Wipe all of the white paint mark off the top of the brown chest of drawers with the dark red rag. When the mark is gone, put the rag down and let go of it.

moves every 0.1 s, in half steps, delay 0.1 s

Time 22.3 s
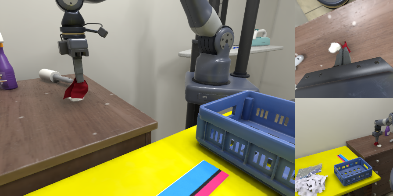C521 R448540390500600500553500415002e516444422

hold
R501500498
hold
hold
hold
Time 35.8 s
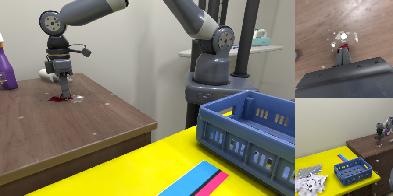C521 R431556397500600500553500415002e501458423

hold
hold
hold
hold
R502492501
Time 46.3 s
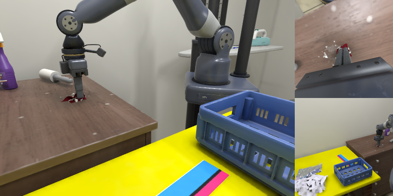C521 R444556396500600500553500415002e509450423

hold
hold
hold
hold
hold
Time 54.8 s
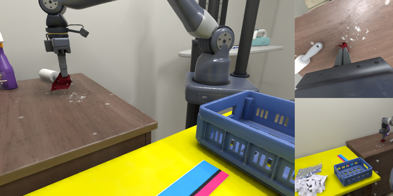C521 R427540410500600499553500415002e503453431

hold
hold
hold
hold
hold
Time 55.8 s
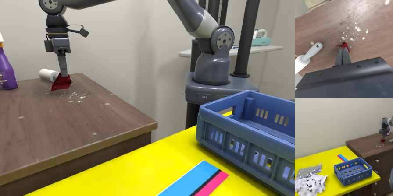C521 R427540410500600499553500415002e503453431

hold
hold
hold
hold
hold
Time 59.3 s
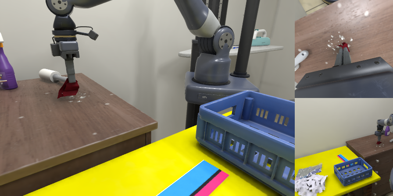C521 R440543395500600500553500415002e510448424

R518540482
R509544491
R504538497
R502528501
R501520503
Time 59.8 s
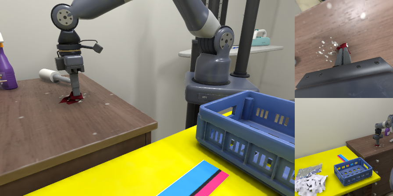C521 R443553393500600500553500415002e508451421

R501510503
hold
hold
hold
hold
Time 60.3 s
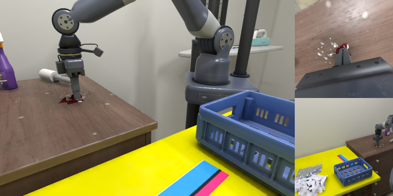C521 R443555393500600500553500415002e508452421

hold
hold
hold
hold
hold
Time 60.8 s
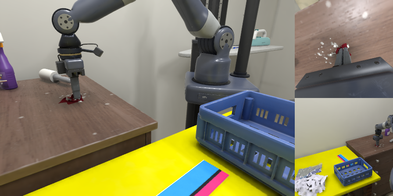C521 R443555393500600500553500415002e508452421

R502492501
R502482501
R500472500
R500464500
R502454501
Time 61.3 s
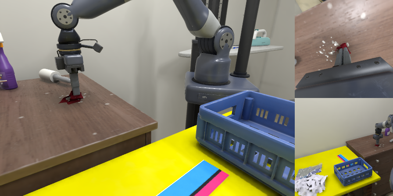C521 R442550393500600500553500415002e510450422

R504450506
R505456521
R508470533
R507494539
R508518538
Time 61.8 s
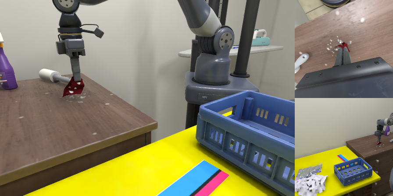C521 R444541399500600500553500415002e514444426

R505538525502500501500
R504546511
R503544504
R502538501
R500528500
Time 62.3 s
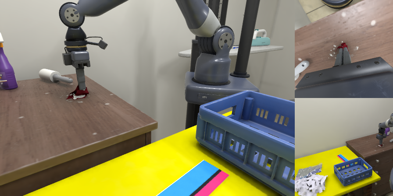C521 R444552402500600501553500415002e510447426

R502520501
R502510501
hold
hold
hold
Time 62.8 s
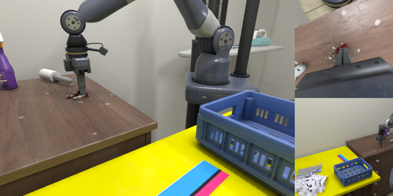C521 R444555402500600501553500415002e509448426

hold
hold
hold
hold
hold
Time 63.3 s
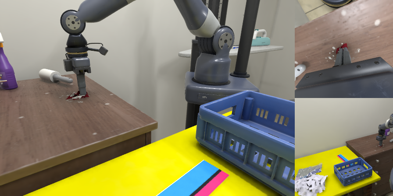C521 R444555402500600501553500415002e509448426

hold
hold
hold
R500494500
R500486500
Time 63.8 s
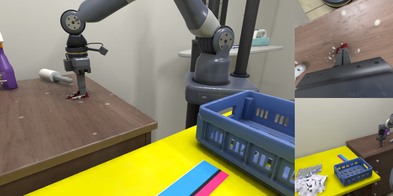C521 R444555402500600501553500415002e509448426

R502478501
R502472501
R500466500
R499460502
R493458505
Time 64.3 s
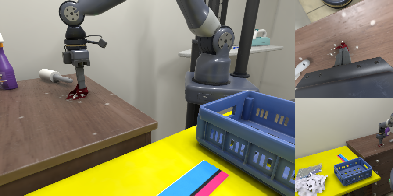C521 R444547402500600500553501415002e512445427

R483464512
R473474518
R469484522
R467494521
R464498522
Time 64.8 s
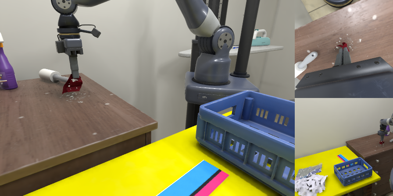C521 R437541407500600500553500415002e510447429

R470500520
R477500515
R484498510
R489498508
R496498504
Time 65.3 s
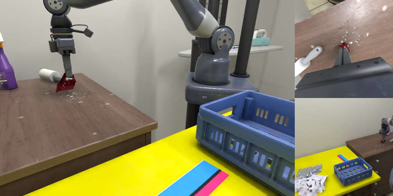C521 R430541411500600500553500415002e506451431

hold
hold
hold
hold
hold
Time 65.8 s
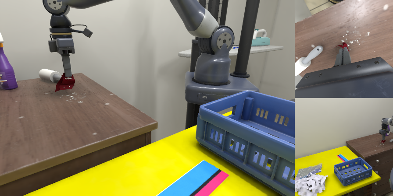C521 R430541411500600501553500415002e506451431

R509502504
R518508509
R523516512
R523526512
R518534509
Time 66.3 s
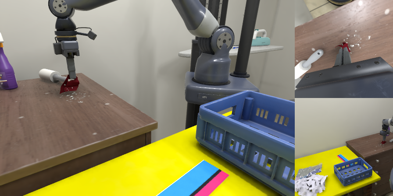C521 R434545413500600500553500415002e507449432

R511538505
R504536502498500499500
R502530501
R502524501
R502516501
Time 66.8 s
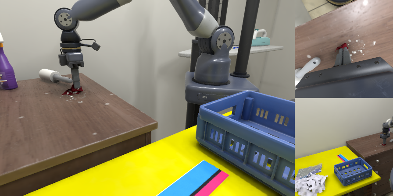C521 R435554414500600500553499415002e505451431

R502508501
hold
hold
hold
hold
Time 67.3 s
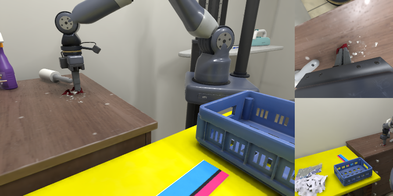C521 R435555414500600500553499415002e504452431

hold
hold
hold
hold
R501496498
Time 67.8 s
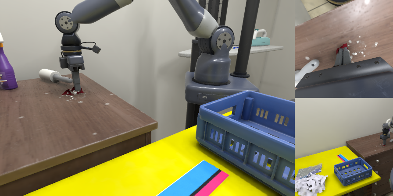C521 R435555414500600500553500415002e504452431

R501490498
R502482501
R502474501
R502464501
R501454498
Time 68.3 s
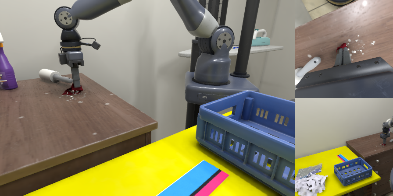C521 R436549414500600500553500415002e506450432

R500450496
R498458481
R497470467
R496494460
R495518462
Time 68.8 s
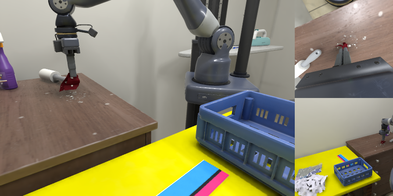C521 R434541408500600500553500415002e508448429

R496538476
R500548491
R501544498499500502500
R502536501
R502528501
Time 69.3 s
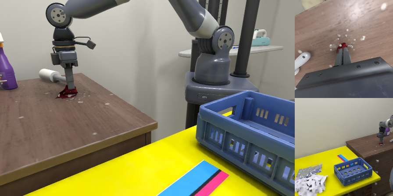C521 R434551404500600500553500415002e505453427

R502520501
R502510501
hold
hold
hold
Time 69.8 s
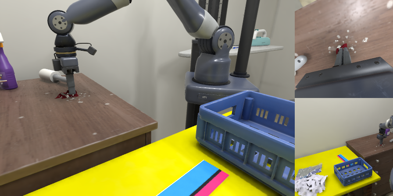C521 R434555404500600500553500415002e503454427

hold
hold
hold
hold
hold
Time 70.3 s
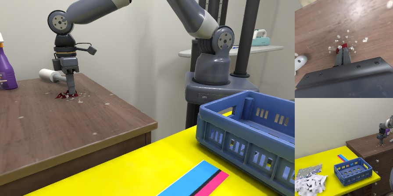C521 R434555404500600500553500415002e503454427

hold
hold
R502496501
R502490501
R500484500
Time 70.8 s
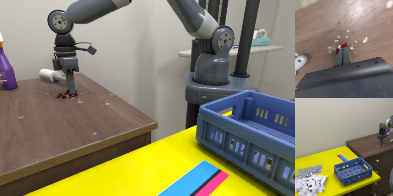C521 R434554404500600500553500415002e504454427

R500474500
R503466499
R503458499
R504452497
R513456491
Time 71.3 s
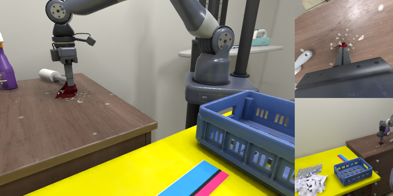C521 R434544404500600500553500415002e507450428

R522468482
R524494479
R522520479
R513538487
R507546495
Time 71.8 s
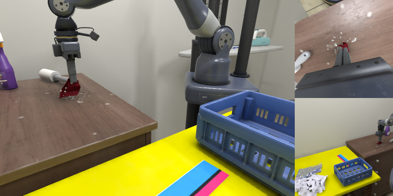C521 R439545399500600500553500415002e509449425

R503542499
R502536501
R502526501
R502518501
R502510501
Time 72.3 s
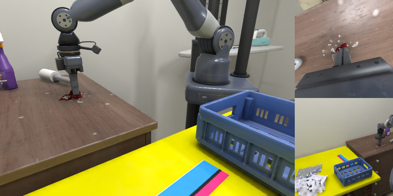C521 R439554399500600500553500415002e507452424

hold
hold
hold
hold
hold
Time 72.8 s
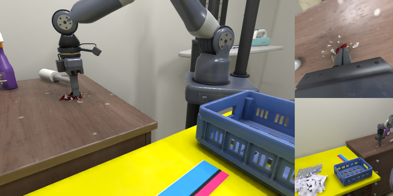C521 R439555399500600500553500415002e506452424

hold
hold
hold
hold
R500492500
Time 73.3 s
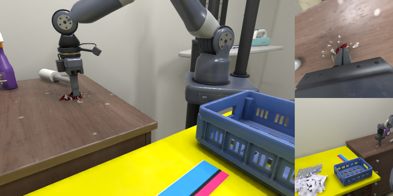C521 R439555399500600500553500415002e506452424

R500484500
R502476501
R502470501
R501460503
R497454505
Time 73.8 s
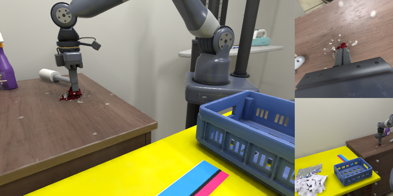C521 R439548399500600500553500415002e509449425

R490456515
R483466525
R475480532
R472490538
R477498533
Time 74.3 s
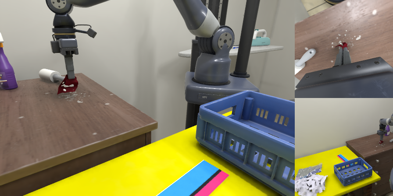C521 R435541405500600499553500415002e509448428

R482498527
R487500518
R488498514
hold
hold
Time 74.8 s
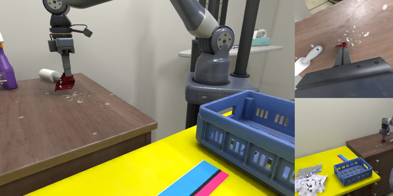C521 R430540411500600500553500415002e505451431

hold
hold
hold
R508502493
R515508488
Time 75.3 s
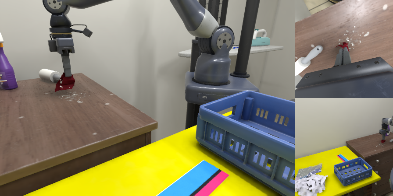C521 R430541410500600500553500415002e506451431

R520518483
R519526480
R516536486
R508540493
R504536497
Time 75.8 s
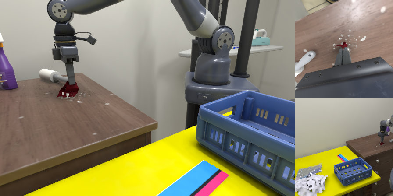C521 R434549406500600500553500415002e506451428

R503532499
R502524501
R502516501
hold
hold
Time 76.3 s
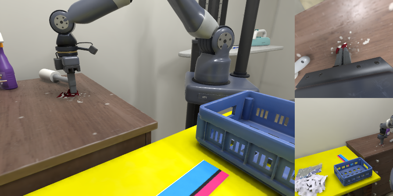C521 R434555406500600500553500415002e504454428

hold
hold
hold
hold
hold
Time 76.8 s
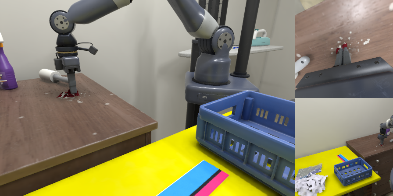C521 R434555406500600500553500415002e504454428

hold
hold
hold
hold
hold
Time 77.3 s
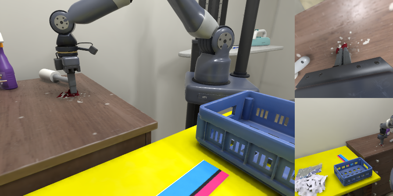C521 R434555406500600500553500415002e504454428

hold
hold
R502492501
R502482501
R500472500
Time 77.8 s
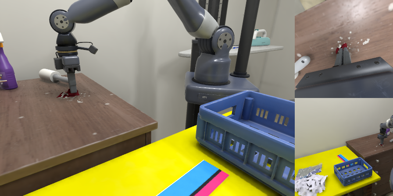C521 R434554406500600500553500415002e504453428

R500464500
R503454499
R507450495
R513456482
R522468471
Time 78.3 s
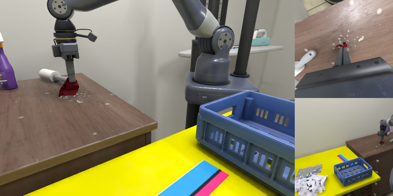C521 R436542405500600500553500415002e509448428

R528484462
R531496460
R531510462
R525522468
R517538479
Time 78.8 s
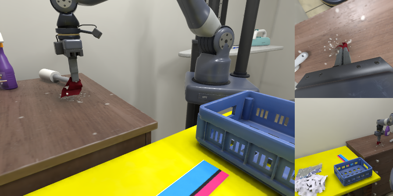C521 R443543395500600500553500415002e512446424

R507546490
R504546497
R502538501
R502528501
R502520501
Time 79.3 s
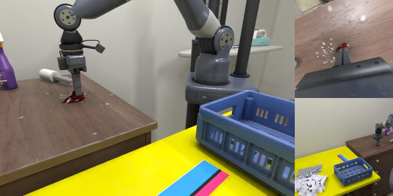C521 R444554393500600500553500415002e509450422

R502508501
hold
hold
hold
hold
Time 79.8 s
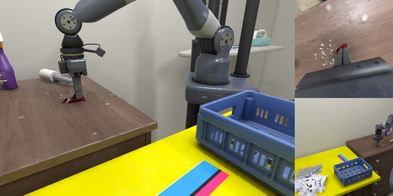C521 R444555393500600500553500415002e509450421

hold
hold
hold
R500500500
hold
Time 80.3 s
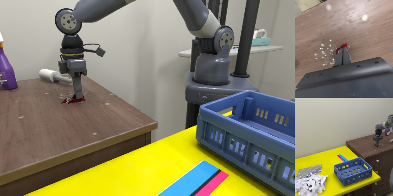C521 R444555393500600500553500415002e509451421

hold
hold
hold
hold
hold
